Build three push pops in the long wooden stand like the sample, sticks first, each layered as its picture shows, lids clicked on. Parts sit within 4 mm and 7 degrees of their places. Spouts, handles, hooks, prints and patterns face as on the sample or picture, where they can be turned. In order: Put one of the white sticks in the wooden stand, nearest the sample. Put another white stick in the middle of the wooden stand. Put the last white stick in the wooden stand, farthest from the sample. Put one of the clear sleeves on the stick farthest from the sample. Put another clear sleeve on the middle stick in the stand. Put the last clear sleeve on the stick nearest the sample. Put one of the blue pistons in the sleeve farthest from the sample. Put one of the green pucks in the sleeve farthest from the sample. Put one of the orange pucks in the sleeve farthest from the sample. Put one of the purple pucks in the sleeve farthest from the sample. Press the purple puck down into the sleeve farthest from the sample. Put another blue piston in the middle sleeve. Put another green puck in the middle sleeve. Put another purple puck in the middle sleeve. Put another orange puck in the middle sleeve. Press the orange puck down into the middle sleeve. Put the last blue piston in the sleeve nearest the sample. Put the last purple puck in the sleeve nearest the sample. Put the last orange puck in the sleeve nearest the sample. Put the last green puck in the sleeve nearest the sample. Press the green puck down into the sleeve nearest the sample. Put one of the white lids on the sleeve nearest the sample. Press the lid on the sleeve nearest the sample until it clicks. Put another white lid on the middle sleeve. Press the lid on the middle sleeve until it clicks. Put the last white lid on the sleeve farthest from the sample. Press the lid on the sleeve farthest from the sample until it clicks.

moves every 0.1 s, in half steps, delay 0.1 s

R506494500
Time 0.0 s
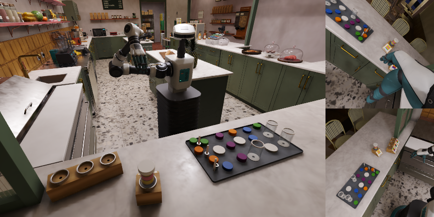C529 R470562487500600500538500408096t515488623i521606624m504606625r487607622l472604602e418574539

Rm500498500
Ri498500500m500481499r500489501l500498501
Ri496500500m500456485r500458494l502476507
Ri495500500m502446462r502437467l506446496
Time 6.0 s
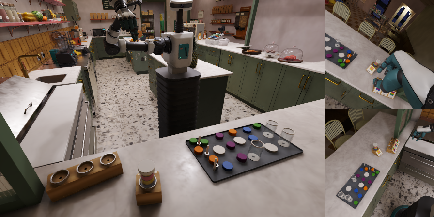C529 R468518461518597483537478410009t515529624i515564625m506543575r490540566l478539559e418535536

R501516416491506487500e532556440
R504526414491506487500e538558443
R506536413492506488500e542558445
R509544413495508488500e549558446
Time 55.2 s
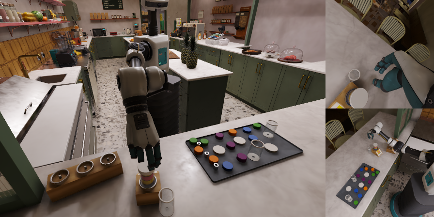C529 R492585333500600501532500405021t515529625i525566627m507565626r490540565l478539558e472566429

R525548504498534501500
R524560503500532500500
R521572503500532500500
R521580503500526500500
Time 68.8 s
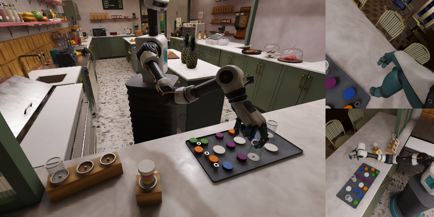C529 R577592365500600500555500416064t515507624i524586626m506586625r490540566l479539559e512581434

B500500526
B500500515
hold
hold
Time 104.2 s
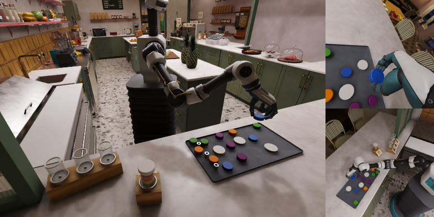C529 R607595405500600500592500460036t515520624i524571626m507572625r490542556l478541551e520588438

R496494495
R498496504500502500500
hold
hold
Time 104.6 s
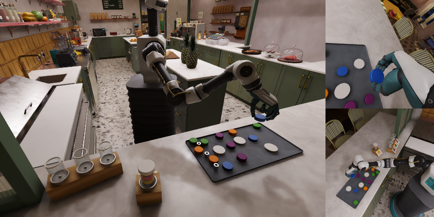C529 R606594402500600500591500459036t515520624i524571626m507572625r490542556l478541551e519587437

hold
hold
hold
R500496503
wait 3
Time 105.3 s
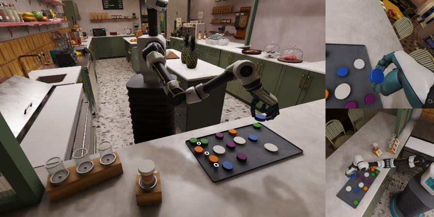C529 R606594402500600500591500459036t515520624i524571626m507572625r490542556l478541551e520587437

B500500498
B500500492
B500500482
R497496503 B500500471
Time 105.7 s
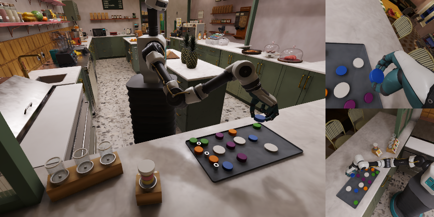C529 R604594400500600500590500457036t515520624i524571626m507572625r490542556l478541551e519587437

B500500461
B500500453
B500500445
B500500438
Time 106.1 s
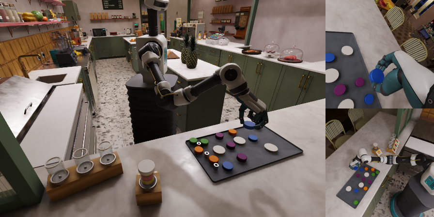C529 R585594386500600500584500446036t515520624i524571626m507572625r490542556l478541551e506587434

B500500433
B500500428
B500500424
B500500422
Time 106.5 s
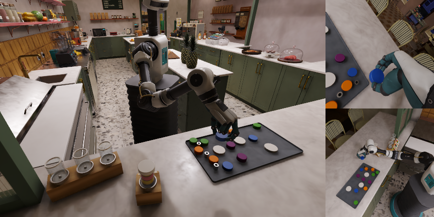C529 R550594370500600500571500430036t515520624i524571626m507572625r490542556l478541551e484587432

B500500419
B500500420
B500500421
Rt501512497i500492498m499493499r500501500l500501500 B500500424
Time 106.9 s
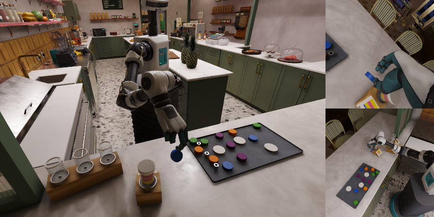C529 R505594360501600500552500415012t517536621i523562624m506564623r490542556l478541551e457587436

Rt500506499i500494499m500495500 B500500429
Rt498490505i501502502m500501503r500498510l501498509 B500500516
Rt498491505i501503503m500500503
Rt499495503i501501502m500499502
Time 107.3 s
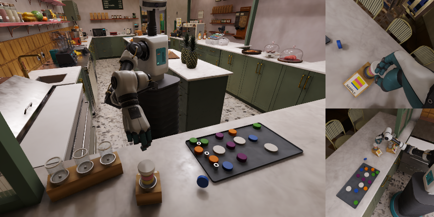C529 R492593360502600500547499412008t516537623i523559624m506561624r490541562l479540556e441587442

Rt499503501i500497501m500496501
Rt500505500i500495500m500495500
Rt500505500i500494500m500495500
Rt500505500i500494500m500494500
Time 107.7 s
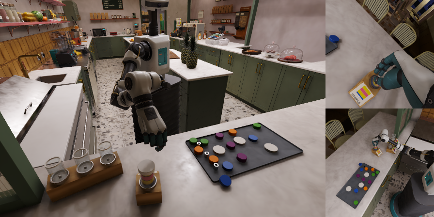C529 R495594359500600500547500412004t515537624i524556626m506556626r490541566l479539560e448587439

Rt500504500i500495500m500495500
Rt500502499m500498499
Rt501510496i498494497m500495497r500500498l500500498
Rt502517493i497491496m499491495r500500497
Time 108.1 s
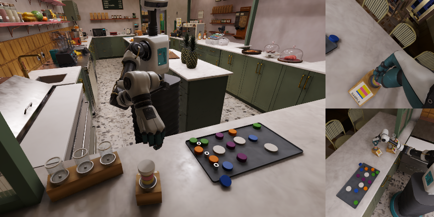C529 R495594359500600500547500412000t515541624i524551626m506551625r490541566l479539560e448587440

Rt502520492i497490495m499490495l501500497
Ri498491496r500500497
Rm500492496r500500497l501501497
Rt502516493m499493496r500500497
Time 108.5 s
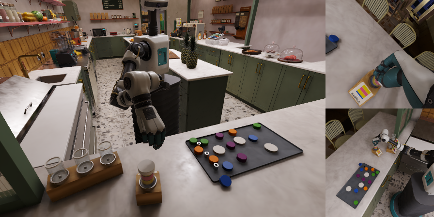C529 R494594359500600500547500412000t515545623i524550625m506549624r490541562l479539556e448587440

Rt501512495i498494498m499495498r500501497l500500498 B500500501
Rt500503498i499498499m499499499r500501497l500500498 B502499510
Rt500500499i500499500m500500501l500500498 B505497525
Rr500501499l500501499 B508494540
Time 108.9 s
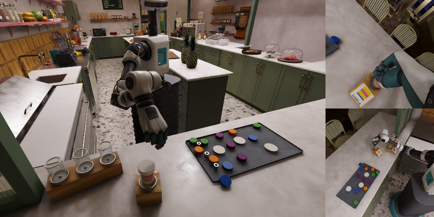C529 R498594359501600500549500413000t515544623i524551625m505550625r490541558l479540553e449587439

Rr500501501l500501500 B511493553
Rm500500499r500500501l500500501 B513492562
Rt500502500r500500502 B514492568
Rm501500499l501499501 B513492569
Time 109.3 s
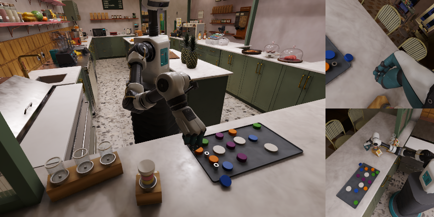C529 R530594357500600500563500422000t515542623i525551626m505550625r490542559l478541553e466587429

Ri499498499m501499500r500500501l501500501 B513492566
Rt500503499 B511493557
B509494546
B506496532
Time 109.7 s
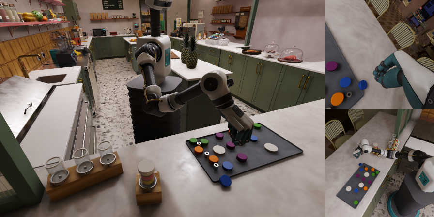C529 R567594363500600500576500435000t515543623i524550625m506551625r490542560l479540554e492587421

B504498516
hold
hold
hold
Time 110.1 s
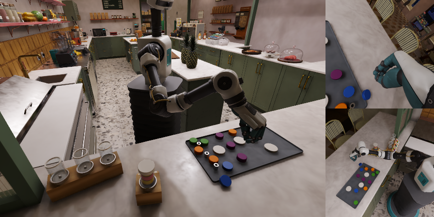C529 R575594365500600500579500439000t515543623i524550625m506551625r490542560l479540554e499587419

hold
hold
hold
hold
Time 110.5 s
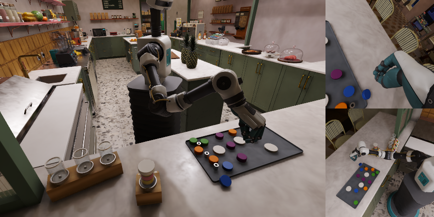C529 R575594365500600500579500438000t515543623i524550625m506551625r490542560l479540554e499587419

hold
R490512495505510503500
R484528485511518509500t499498500i500502500m500503500r500499501l500500501
R480538477515524511500t499487501i502512501m500514501r500499503l501499502
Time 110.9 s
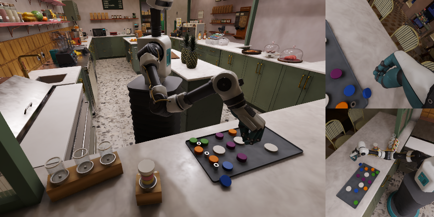C529 R574596364499600503576503435000t515543623i524551625m506551625r490542560l479540554e500587420

R479542473515526511500t499476501i500523500m500525501r500499505l501498503
R478542474515528511500t500477501i499521500m500520500l500498503
R477542477515528511500i499515499m500513499l500500502
R476542476515528511500i499507500r500500501
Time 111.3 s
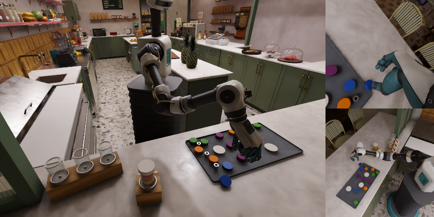C529 R569606358492598516561517423039t514519625i524573626m506574626r490540565l479538558e504586421

R476544476515526511500l500501501
R478544474515526511500
R477544477513526512500t501500500
R479546489511520509500
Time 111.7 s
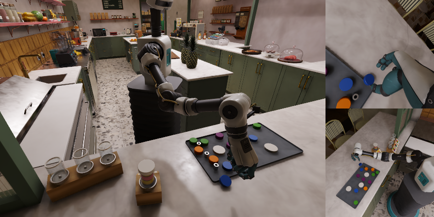C529 R565615354489595528545530416047t514516625i524578626m506578625r490540566l479539559e510583421

R483552502505514506500
R485546510503506503500
R491534514
R494516511
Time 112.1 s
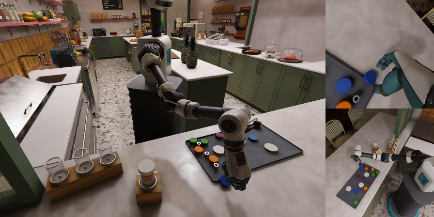C529 R561627353488593536534537414047t515516625i524578626m506578625r490540566l479539559e512584422

hold
hold
R500494503
R500498506
R498514510498500501500
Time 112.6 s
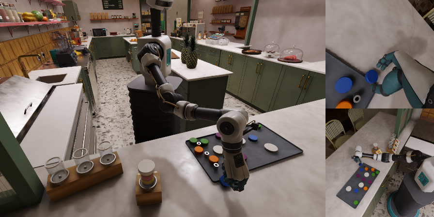C529 R561629354488593535534537414047t515516625i524578626m506578625r490540566l479539559e511585423

R495530515
R492536518497500500500
R492534518
R495518512
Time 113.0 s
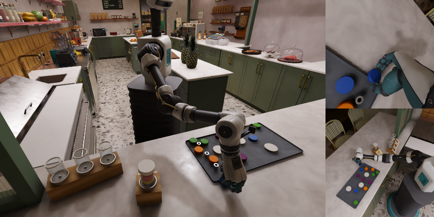C529 R561634355487593535534537413047t515516625i524578626m506578625r490540566l479539559e508589424

hold
R500496503
hold
Rt500505500i500494500m500495500
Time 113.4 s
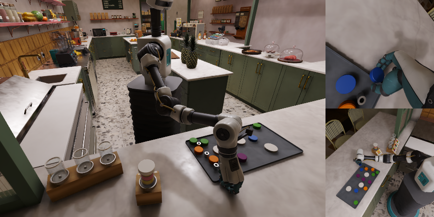C529 R560638357488593534534536413047t515516625i524578626m506578625r490540566l479539559e507591425

R498496501
R500498500t500505500i500494500m500495500
R500498500t500500499i500498500m500498500
Rt500508499i500495499m500497499
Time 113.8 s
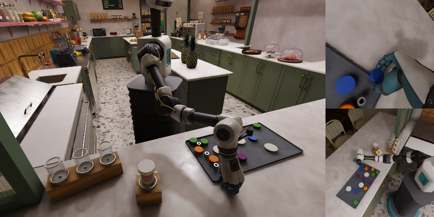C529 R560638356488593534534536413039t515519625i524573626m506574625r490540566l479539559e508591425

Rt501516497i499492498m500494498r500500497l500500497
R498490504t502522495i499490497m500492497l501500497
R497470503496500498500r500500497
R497446500495498497500t502521495i499489497m500491497r500500497l501501498
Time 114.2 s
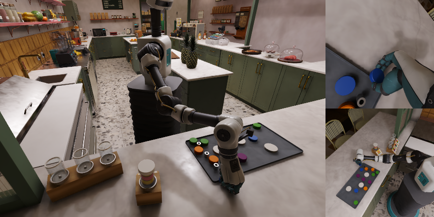C529 R560638356488593534534536413036t515521624i524571625m506572625r490540563l479539557e508590425

R496418498489494494500l501500498
R495398494481492490500r500500497l500500498
R495390494477490489500i498489498r500500497l500500498
R496388493477488489500
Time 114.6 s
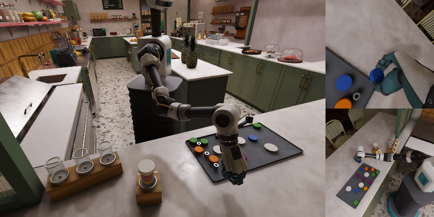C529 R560623355491596525539526412036t515521624i525571625m506572625r490540560l479540555e501590422

R498392491478488490500r500501498l500501498
R496398490478490490500
R496422493481492490500
R498448494486492493500r499501499l500501499
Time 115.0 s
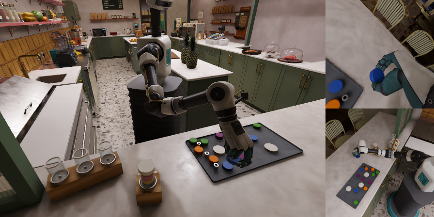C529 R560600351497600507547508412036t515521624i524571625m506572625r490541558l479541552e494585417

R499474498492496497500
R500488500
R500496503r500501499
hold
